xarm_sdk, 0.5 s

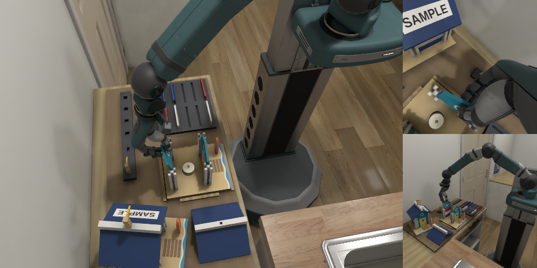R 283 -559 1034, 6 49 -87, 0 -87 -49, 12, tips 15 33 124, 21 60 125, 4 60 125. Base. Camera 716 -543 1741, -54 11 -83, 19 98 1
arm.set_servo_cartesian([283.4, -559.5, 1034.0, -150.7, -2.9, -1.5])
arm.set_gripper_position(107)
arm.move_thumb(14.9, 33.2, 124.5)
arm.move_index(21.1, 60.4, 125.4)
arm.move_middle(4.0, 60.3, 125.3)
base.move(0.0, 0.0, 0.0)

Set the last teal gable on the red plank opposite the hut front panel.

arm.set_servo_cartesian([283.0, -563.0, 1041.0, -150.6, -2.9, -1.5])
arm.set_gripper_position(103)
arm.move_thumb(14.9, 33.8, 124.4)
arm.move_index(21.1, 60.5, 125.4)
arm.move_middle(4.1, 59.7, 125.3)
